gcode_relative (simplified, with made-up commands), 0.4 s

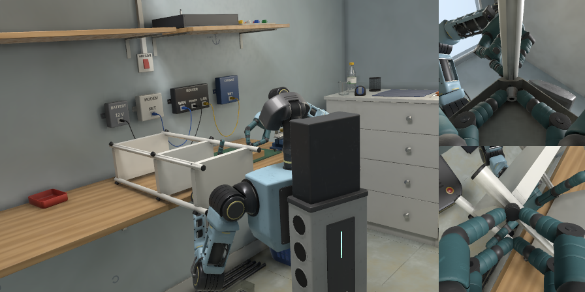R 317 -5 985, -9 68 -73, 49 66 56, 12, tips 19 -13 131, 19 15 131, -19 7 128, -19 -4 128. L 314 45 955, -20 -70 69, -19 72 67, 112, tips 19 90 116, 19 -92 115, -19 -12 131, -19 13 130. Base. Camera -996 767 1346, 88 -42 -23, -45 -89 -8

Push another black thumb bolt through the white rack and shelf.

T1 G91 G1 X-1.4 Y-1.9 Z-1.1 A-1.5 B4.3 C-4.6 S0.0
T2 G91 G1 X0.7 Y-2.0 Z2.1
